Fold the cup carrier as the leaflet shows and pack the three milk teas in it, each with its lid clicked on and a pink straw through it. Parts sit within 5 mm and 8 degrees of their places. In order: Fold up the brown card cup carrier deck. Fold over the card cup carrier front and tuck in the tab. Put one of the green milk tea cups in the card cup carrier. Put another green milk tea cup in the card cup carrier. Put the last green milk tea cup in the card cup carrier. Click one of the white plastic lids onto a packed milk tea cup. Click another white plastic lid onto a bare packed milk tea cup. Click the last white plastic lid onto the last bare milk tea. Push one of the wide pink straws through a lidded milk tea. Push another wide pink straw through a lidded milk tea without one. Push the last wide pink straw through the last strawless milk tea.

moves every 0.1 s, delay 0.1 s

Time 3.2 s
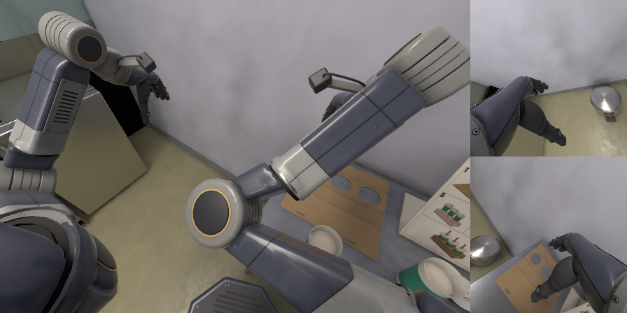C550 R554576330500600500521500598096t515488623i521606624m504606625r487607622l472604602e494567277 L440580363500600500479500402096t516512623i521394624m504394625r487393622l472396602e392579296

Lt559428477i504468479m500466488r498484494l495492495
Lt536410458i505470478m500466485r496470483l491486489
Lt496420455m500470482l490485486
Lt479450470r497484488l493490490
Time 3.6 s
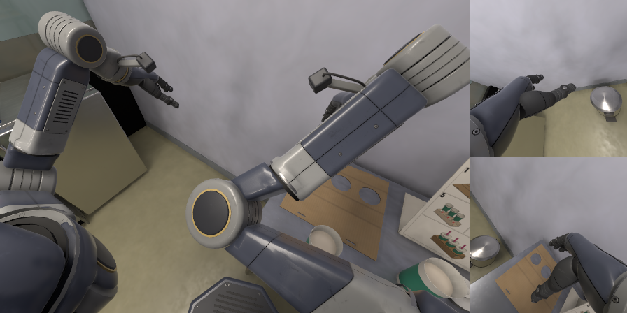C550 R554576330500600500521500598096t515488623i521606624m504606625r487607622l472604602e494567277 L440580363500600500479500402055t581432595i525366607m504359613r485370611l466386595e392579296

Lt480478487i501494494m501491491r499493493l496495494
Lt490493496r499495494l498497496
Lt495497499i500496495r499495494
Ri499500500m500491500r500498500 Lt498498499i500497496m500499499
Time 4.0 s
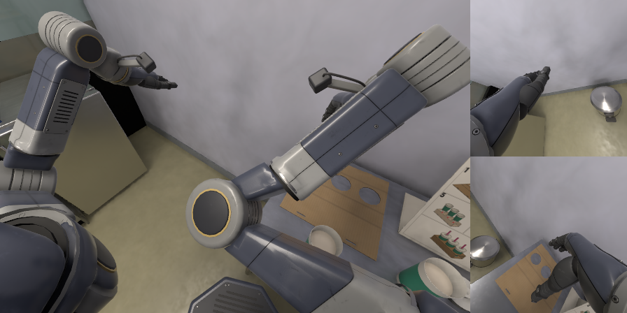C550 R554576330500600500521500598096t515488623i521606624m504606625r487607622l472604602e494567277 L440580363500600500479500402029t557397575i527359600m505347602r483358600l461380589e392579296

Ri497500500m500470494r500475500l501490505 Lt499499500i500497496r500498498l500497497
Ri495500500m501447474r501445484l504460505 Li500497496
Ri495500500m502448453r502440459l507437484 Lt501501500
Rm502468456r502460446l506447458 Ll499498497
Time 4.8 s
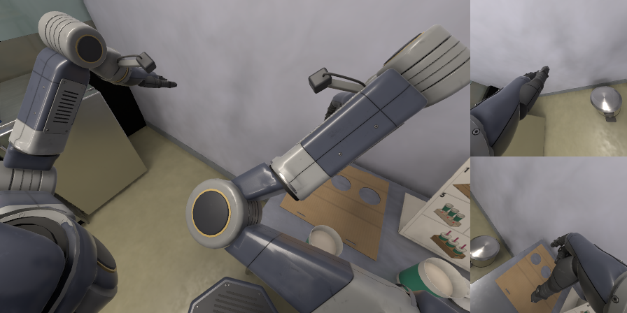C550 R554576330500600500521500598072t515488623i515605624m506544575r490540567l479539563e494567277 L440580363500600500479500402028t556396574i526359600m505346602r482355597l460378587e392579296

Rr500500499l500500498 Ll500498498
R501499500
R501496502502499499500 Lt501500500
R502491505504497497500e504503504 Ll499498498
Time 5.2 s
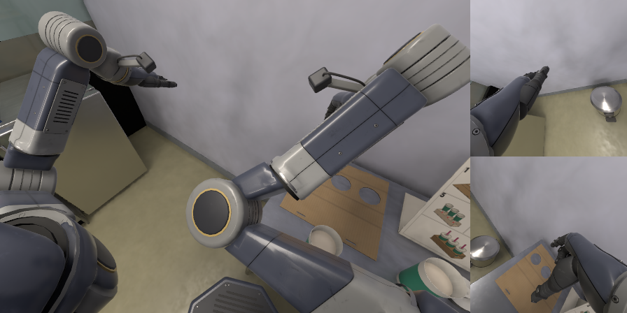C550 R554576331500600500521500598072t515488623i515605624m506544574r490540566l478539560e494567278 L440580363500600500479500402028t556396574i526359600m505346602r482355597l460376585e392579296

R503486509505496496500e506506507
R504481512507495495500e510505510 Lt498500500
R503477515509493493500e512506511 Lt499500500l500499499
R502473518510491491500e514509513
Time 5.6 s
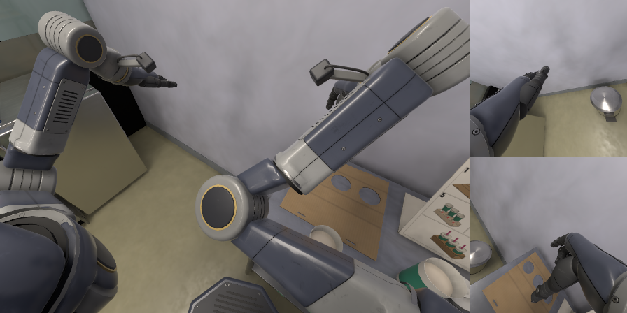C550 R555569336507599509514490599072t515488623i515605624m506544574r490540566l478539560e497568280 L440580363500600500479500402028t555396574i526359600m505346602r482355597l460376584e392579296

R501470519510490489500e518509515
R499468520510488486500e519510515
R496467521511486484500e523511516
R493468521510485483500e527512517
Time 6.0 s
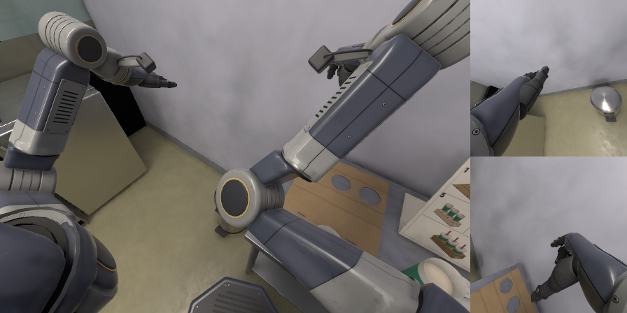C550 R555555346523594526494475597072t515488623i515605624m506544574r490540566l478539560e504571286 L440580363500600500479500402028t555396574i526359600m505346602r482355597l460375583e392579296

R490472521508483481500e530512517
R486478521506482478500e533513516
R482485521503480477500e536514515
R480495521500479476500e538514513
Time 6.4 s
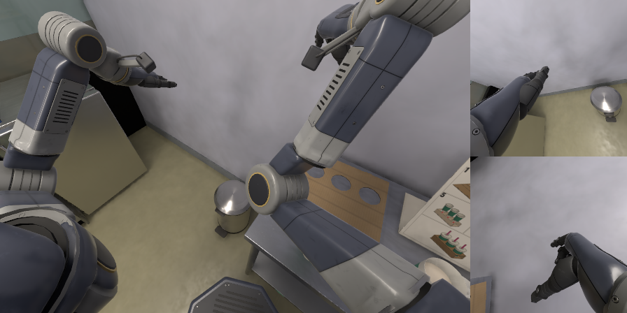C550 R550544357541580543461473588072t515488623i515605624m506544574r490540566l478539560e517577294 L440580363500600500479500402028t555396574i526359600m505346602r482355597l460375583e392579296

R480507521497478476500e541514511
R480519521494478476500e543515508
R483531520491477477500e544515505
R487543519488477479500e546513503
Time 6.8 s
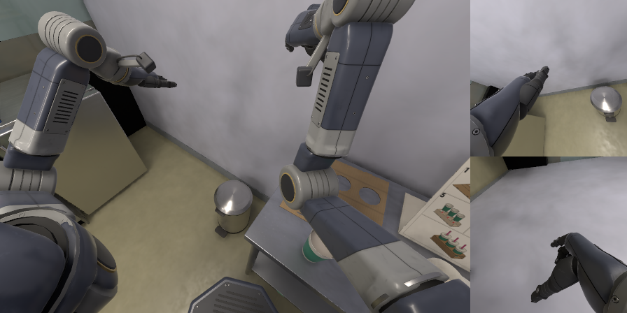C550 R541548367553566554429500570072t515488623i515605624m506544574r490540566l478539560e535582299 L440580363500600500479500402028t555396574i526359600m505346602r482355597l460375583e392579296

R492552518485478483500e547511500
R498559516484479488500e547509497
R504563512483481493500e546507495
R510565509483485497500e543505493
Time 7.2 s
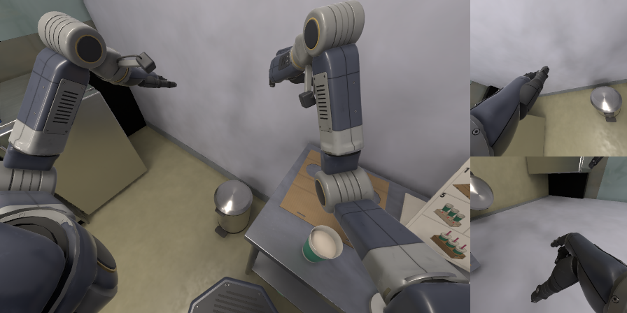C550 R538572375551566556414532541072t515488623i515605624m506544574r490540566l478539560e555587299 L440580362500600500479500402028t555396574i526359600m505346602r482355597l460375583e392579296

R516565505483488502500e542503490
R521564501484491506500e541502488
R525562497485495510500e539502486
R530558494486500512500e536501485
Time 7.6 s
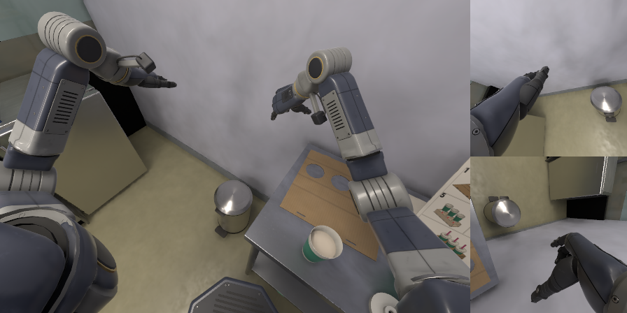C550 R545601376540580544409537517072t515488623i515605624m506544574r490540566l478539560e573589295 L440580362500600500479500402028t555396574i526359600m505346602r482355597l460375583e392579296

R534554491487503513500e533501484
R536550488488506514500e530501484
R537546487489508514500e528499483
R538541486491510513500e525498483
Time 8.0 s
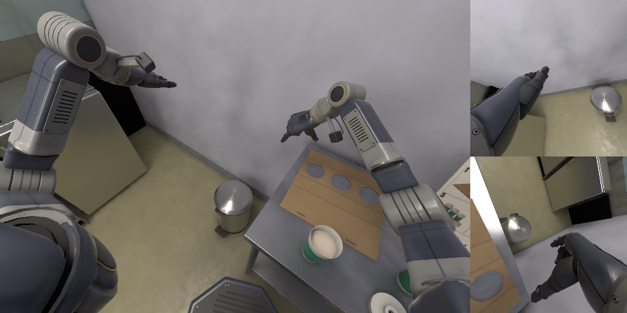C550 R558625372526593525404522517072t515488623i515605624m506544574r490540566l478539560e588590287 L440580362500600500479500402028t555396574i526359600m505346602r482355597l460375583e392579296

R539536485492512512500e522499483
R538532485494513511500e519500484
R537528486495513510500e517499485
R535524487496513509500e514499486
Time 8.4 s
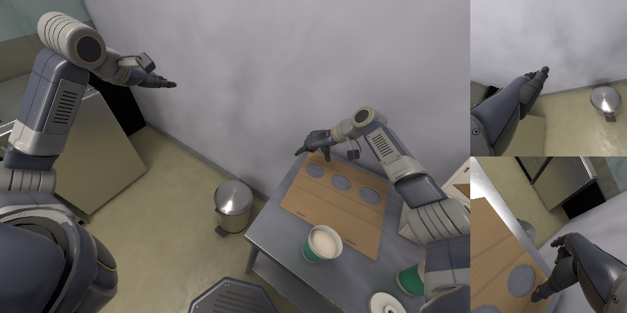C550 R575642366512599511406508533072t515488623i515605624m506544574r490540566l478539560e598590279 L440580362500600500479500402028t555396574i526359600m505346602r482355597l460375583e391579296

R532521488497512507500e511500488
R528517489498511505500e510499489
R524514490499509504500e508500491
R520510491499507504500e505500493
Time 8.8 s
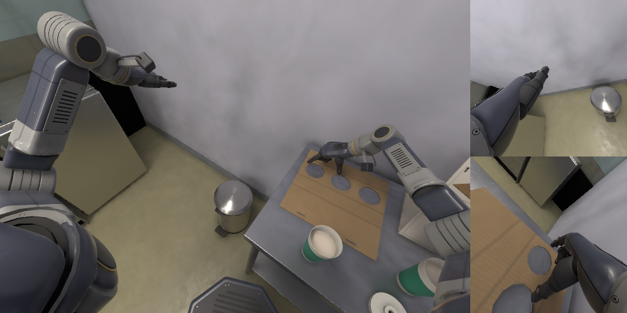C550 R588650361503600505413500549072t515488623i515605624m506544574r490540566l478539560e604589273 L440580362500600500479500402028t555396574i526359600m505346602r482355597l460375583e391579296

R515507493499506503500e503500496
R509504495e501499498
R503502497500501500500
hold
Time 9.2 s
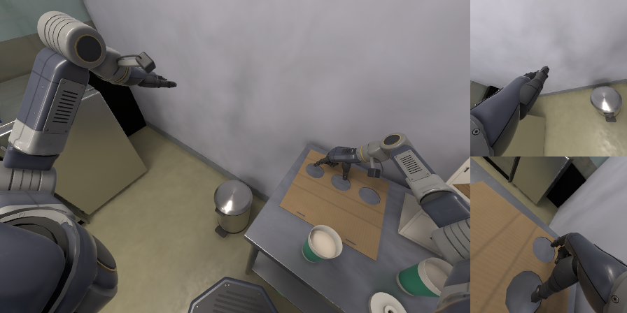C550 R593654358500600504417498555072t515488623i515605624m506544574r490540566l478539560e606590270 L440580363500600500479500402028t555396574i526359600m505346602r482355597l460375583e391579296

hold
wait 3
R500498498
hold
hold
